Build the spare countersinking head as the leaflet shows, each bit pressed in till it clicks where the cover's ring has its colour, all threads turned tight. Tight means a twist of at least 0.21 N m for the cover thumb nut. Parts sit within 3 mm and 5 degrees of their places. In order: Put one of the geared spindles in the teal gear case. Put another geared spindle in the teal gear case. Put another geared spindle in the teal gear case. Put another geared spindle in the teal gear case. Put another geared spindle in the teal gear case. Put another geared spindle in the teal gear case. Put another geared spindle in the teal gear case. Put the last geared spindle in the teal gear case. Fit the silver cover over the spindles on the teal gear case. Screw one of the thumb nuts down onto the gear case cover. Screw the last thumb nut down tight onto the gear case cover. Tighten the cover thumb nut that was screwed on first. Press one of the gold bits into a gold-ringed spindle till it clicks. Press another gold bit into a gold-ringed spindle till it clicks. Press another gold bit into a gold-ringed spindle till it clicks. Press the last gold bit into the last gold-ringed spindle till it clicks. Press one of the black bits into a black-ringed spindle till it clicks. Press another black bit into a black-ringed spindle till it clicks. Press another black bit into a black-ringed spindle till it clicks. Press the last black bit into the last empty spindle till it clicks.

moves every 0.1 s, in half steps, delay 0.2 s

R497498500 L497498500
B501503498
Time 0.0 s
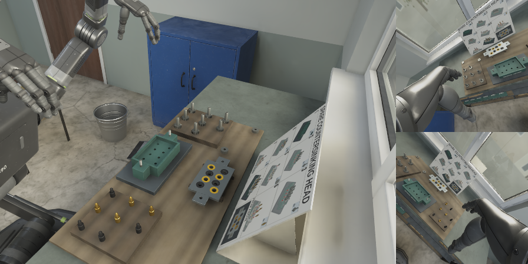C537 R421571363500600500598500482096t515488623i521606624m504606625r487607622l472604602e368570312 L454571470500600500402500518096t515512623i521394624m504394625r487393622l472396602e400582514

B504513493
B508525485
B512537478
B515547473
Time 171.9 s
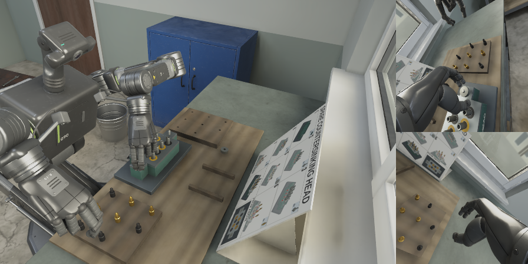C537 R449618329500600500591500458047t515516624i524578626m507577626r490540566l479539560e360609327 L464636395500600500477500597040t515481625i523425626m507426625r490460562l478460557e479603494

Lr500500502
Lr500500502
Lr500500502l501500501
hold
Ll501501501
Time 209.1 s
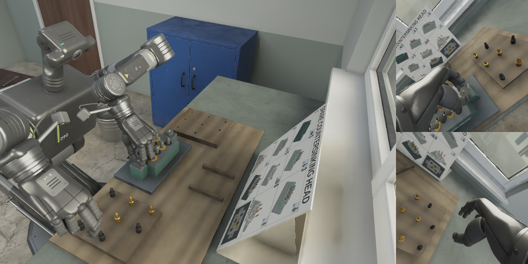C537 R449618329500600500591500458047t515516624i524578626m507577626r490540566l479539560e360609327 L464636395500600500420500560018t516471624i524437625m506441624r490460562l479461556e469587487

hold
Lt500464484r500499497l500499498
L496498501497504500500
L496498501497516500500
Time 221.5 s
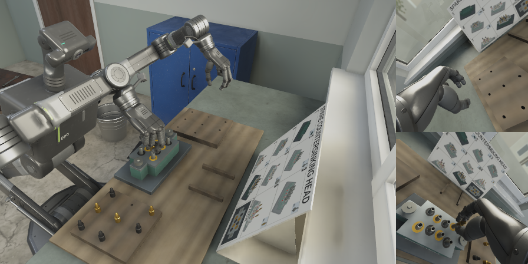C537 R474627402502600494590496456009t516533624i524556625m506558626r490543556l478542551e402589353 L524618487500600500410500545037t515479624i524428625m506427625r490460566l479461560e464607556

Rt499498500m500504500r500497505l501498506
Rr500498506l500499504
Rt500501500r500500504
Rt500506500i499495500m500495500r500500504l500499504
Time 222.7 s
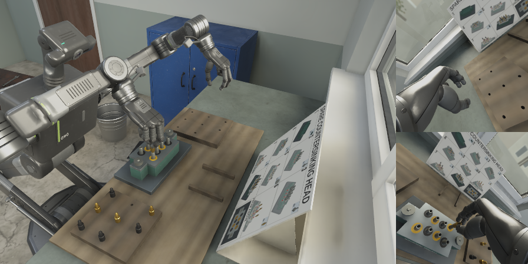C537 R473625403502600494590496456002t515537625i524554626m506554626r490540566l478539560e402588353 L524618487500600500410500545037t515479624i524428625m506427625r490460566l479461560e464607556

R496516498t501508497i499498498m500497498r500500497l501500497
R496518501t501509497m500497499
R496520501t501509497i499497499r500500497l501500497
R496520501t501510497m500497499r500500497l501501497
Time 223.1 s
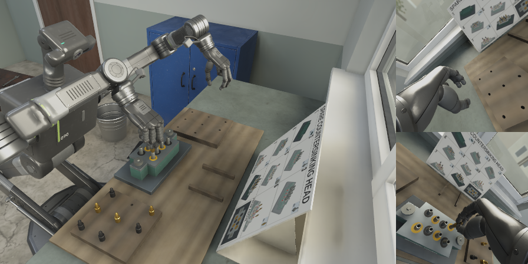C537 R473626402503600494589495456000t515539624i523552624m506553624r490540564l479539558e402589353 L523618487500600500410500545037t515479624i524428625m506427625r490460566l479461560e464607556

R497518500
R497508500i499496499r500500497l500500498
R497500500r500500497l500500498
R499498498
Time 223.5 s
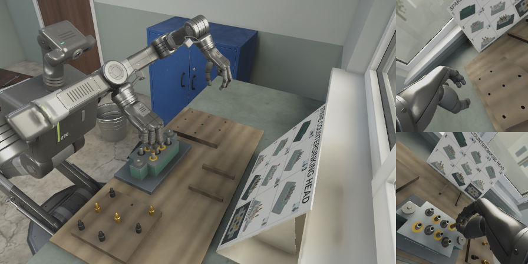C537 R473627403503600494589495456000t516539624i523552625m506552623r490540561l479540555e402589352 L524618487500600500410500545037t515479624i524428625m506427625r490460566l479461560e465607556

Ri499496498r500501497l500501498
hold
hold
R496498501t500504498i499498499m500499499
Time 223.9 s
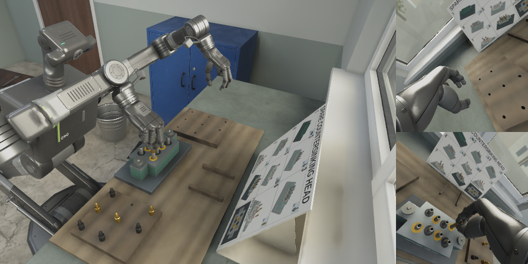C537 R473627402502600494590496456000t516540624i523552625m506552624r490541558l479540553e402589353 L524618487500600500410500545037t515479624i524428625m506427625r490460566l479461560e465607556

Rt500499500i500499500m500499500r500499501l500500501
Ri500501500m500501500
Rt500499500i500502500m500502500
Rt500498500i500503500m500503500
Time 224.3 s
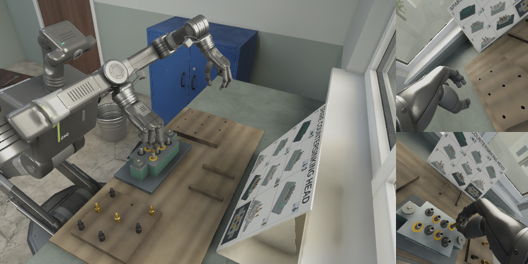C537 R473627403502600494590496456000t516539624i524553625m506552624r490540558l479540552e402589353 L524618487500600500410500545037t515479624i524428625m506427625r490460566l479461560e464607556

Rt500497500i500503500m500503500
Rt500491500i501511500m500510501r500500502l501499502
Rt499493500i500511500m500510501l501498503
Rt499494500i500508500r500501504l501498503
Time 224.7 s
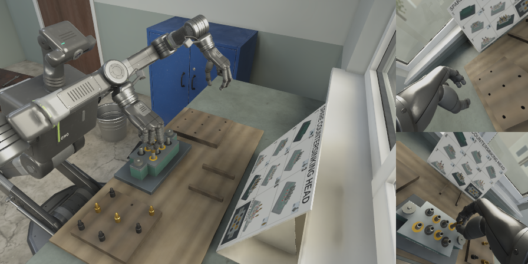C537 R473627403502600494590496456005t516536624i524556625m506556624r490540558l478540553e402589353 L524618487500600500410500545037t515479624i524428625m506427625r490460566l479461560e464607556

Rt499497501i500502501r500500504l500499503
Rr500500504
R499496498i500499500r499500503
R498482497l500500501e494492502
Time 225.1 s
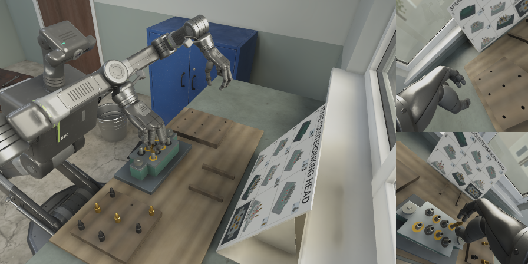C537 R473627403502600494590496456022t515529624i524565625m506565625r491540563l479538557e402589353 L524618487500600500410500545037t515479624i524428625m506427625r490460566l479461560e464607556

R497462490r500500502l500500501e489484505
R501456464
R506472424503500500500r500500501l500501501
R510492391
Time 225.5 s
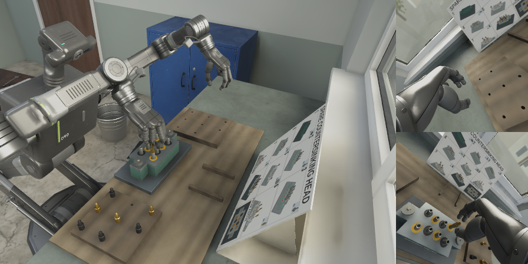C537 R473623402502600494590496456022t515528625i524564625m506565625r490540566l479538558e400587353 L524618487500600500410500545037t515479624i524428625m506427625r490460566l479461560e465607556

R511502376504500502500
R511508376503500500500
R510518381503500500500
R510540394503500500500
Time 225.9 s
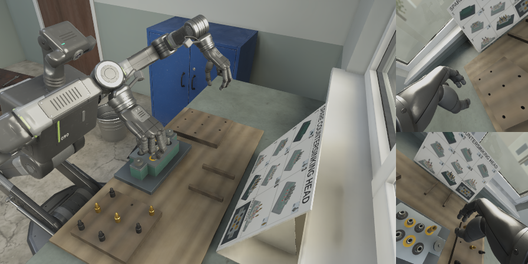C537 R476621381500600496590498456022t515528625i524565625m506565625r490540566l478539559e393594343 L524618486500600500410500545037t515479624i524428625m506427625r490460566l479461560e465607556

R508568415504500499500e474546464
R505586442504500499500
R500586470
R497574490
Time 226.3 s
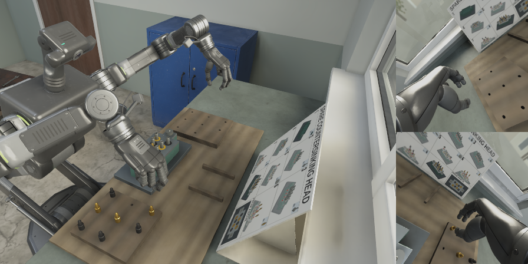C537 R478631362500600499590499456022t515528625i524565625m506565625r490540566l478539559e387603335 L524618487500600500410500545037t515479624i524428625m506427625r490460566l479461560e464607556

R497560500500500500500
R498538501
hold
hold
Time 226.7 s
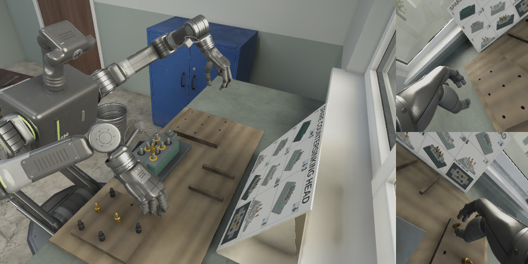C537 R478645360500600500590500456022t515528625i524565625m506565625r490540566l478539559e387609333 L524618487500600500410500545037t515479624i524428625m506427625r490460566l479461560e464607556

R497498500
hold
Rt500504499i500498500m500499500
R498500501t500506499i500496500m500496500
Rt500506500i500496500
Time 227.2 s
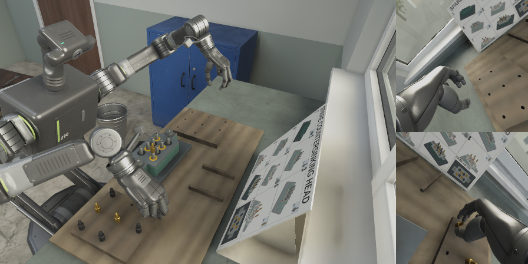C537 R478646360500600500590500456021t515529625i524564625m506565625r490540566l478539559e386609333 L523618487500600500410500545037t515479624i524428625m506427625r490460566l479461560e464607556

Ri500495500m501496500
R497500500t500503500i500495500m501496500
Rt500499500i500495500m500496501
Ri500495500m500496501
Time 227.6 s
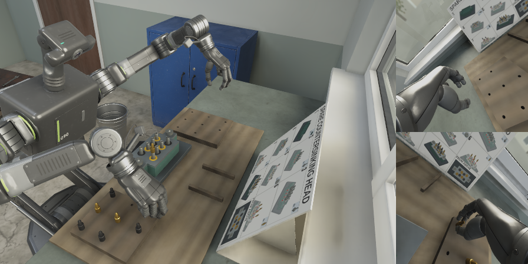C537 R478647360500600500590500456010t515534625i524558625m507560625r490540566l478539559e387609333 L523618487500600500410500545037t515479624i524428625m506427625r490460566l479461560e464607556

Ri500495500m500501500
Ri500495500
Rt501506499i499499500m500497499
R497496500t501510497i499499498m499494498r500500497l501500498
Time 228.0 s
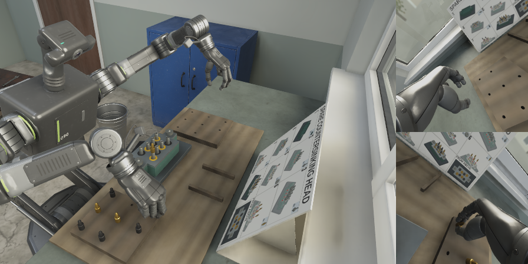C537 R478647360500600500590500456009t515532625i524553626m507559625r490540566l478539559e387609333 L524618487500600500410500545037t515479624i524428625m506427625r490460566l479461560e464607556

R497490500t501507498i499500499m500495499
R497480500t501507498i499498499r500500497l501500497
R498462501t500507498i499497499m500496498r500500497
R498446501m499495498r500500497l500500498
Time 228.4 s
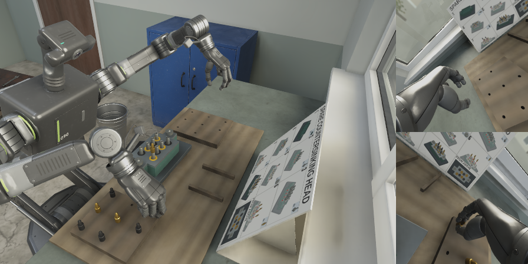C537 R478646360500600500590500456006t515535624i524554625m507558626r490540564l479539557e387609333 L524618487500600500410500545037t515479624i524428625m506427625r490460566l479461560e464607556

R498428501r500500497l500501498
R497414502r500500497l500501498
R496402515e514452527
R497400534497500500500r500501498l500501498e517444534
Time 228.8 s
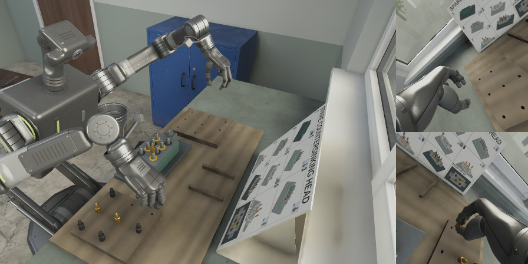C537 R478633360500600500590500456006t515535624i523554625m506557625r490540560l479540554e387604335 L523618487500600500410500545037t515479624i524428625m506427625r490460566l479461560e464607556

R499418563
R499438587
R499466604r500501498l500501499
R500484609
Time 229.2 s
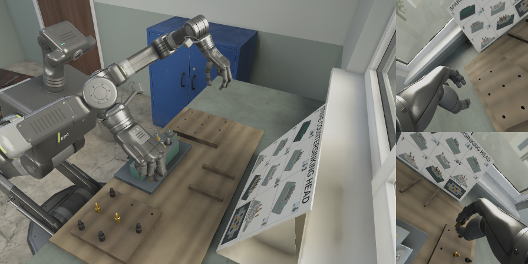C537 R478617371500600499590499456006t515535624i523554625m506557625r490541558l478541552e392594342 L523618487500600500410500545037t515479624i524428625m506427625r490460566l479461560e464607556

R499498612
R499498612499500498500t499508498m500495498r500501499
R499498614t499507498
R498500613e541470564
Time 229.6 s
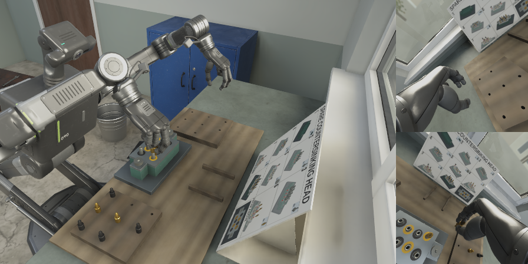C537 R478615392500600498590499456006t515535624i523554625m506557625r490542557l478542552e400588351 L524618487500600500410500545037t515479624i524428625m506427625r490460566l479461560e465607556

R498514603
R498530583500500500500t500508497r499501500
R498540551t499507498
R497540520
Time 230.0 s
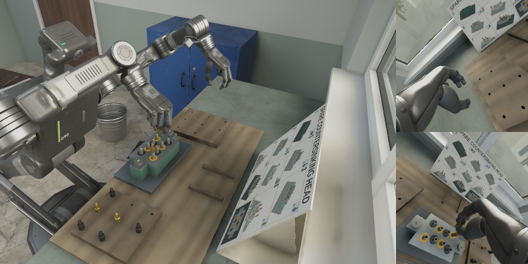C537 R478618413501600497590498456006t515535624i523553625m506557625r490542556l478542552e407584363 L524618487500600500410500545037t515479624i524428625m506427625r490460566l479461560e465607556

R497528502500500500500
hold
hold
R497498500
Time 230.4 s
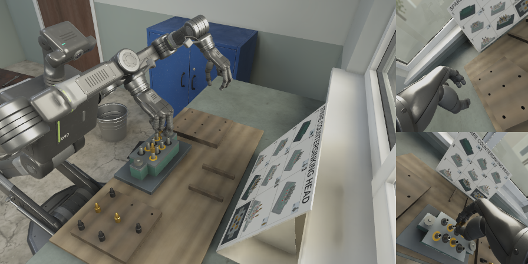C537 R478624416501600497590498456006t514535624i523553625m506557625r489543556l478542552e409585363 L524618487500600500410500545037t515479624i524428625m506427625r490460566l479461560e465607556

hold
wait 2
R497502502493500497500t500510497m500493497
R496506505486500495500t500511497i499497499
R496510505488500494500m500492497r500500499l500500499
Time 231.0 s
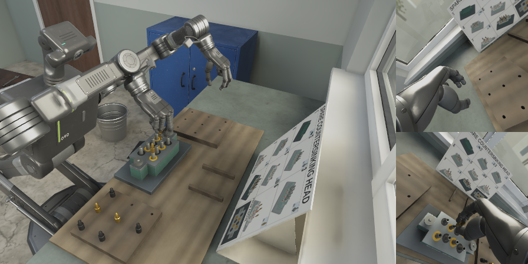C537 R478624416501600497590498456006t514535624i523553625m506557625r489543556l478542552e410585363 L524618487500600500410500545037t515479624i524428625m506427625r490460566l479461560e465607556

R497510502i499496499m500492496
R497512500
R496514498
R497514500
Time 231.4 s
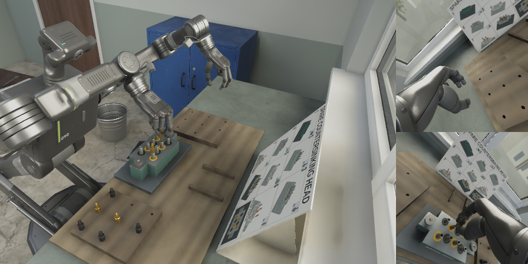C537 R478627416504600491589493456005t514535624i523553625m507557625r490543556l478542551e410585365 L524618487500600500410500545037t515479624i524428625m506427625r490460566l479461560e465607556

R497514500t501513495m499492496
R497512500t501515495i499496498m499491496
Rt501517495i499495498m499490496
Rt501516495
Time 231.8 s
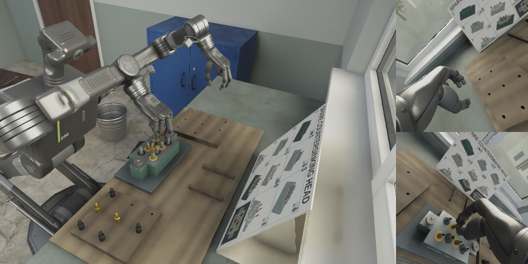C537 R478628416504600491589492456005t514535624i523553625m507557625r490543556l478542551e411585365 L523618487500600500410500545037t515479624i524428625m506427625r490460566l479461560e465607556

hold
Rm499490495
R498504497t500508498i500498499m499495498
R497498500t500501500i500501500m500499500
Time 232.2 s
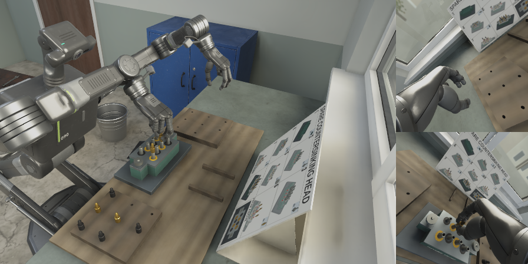C537 R478629416504600491589492456005t514535624i523553625m507557625r490543556l478542551e411586364 L523618487500600500410500545037t515479624i524428625m506427625r490460566l479461560e465607556

R499494498t500499500m500501500
R498492497t500499500i500502500m501502500
R496486495t500498500i500502500m500502500
R498476494t500498500i500503500m500503500
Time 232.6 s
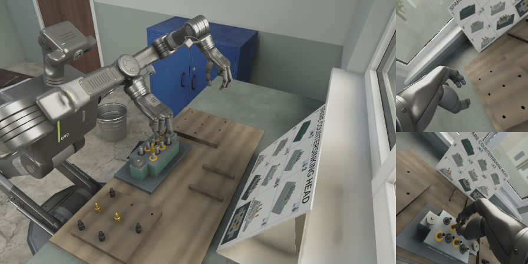C537 R479628416504600491589493456008t514533625i523554625m506558625r490543556l478542551e411585365 L524618487500600500410500545037t515479624i524428625m506427625r490460566l479461560e465607556

R498474494t500495499i500508500m500505499r500499504l501499503
Rt501496500m500504500
Rt501499500i500506500r500498507l501498506
Rl500499503
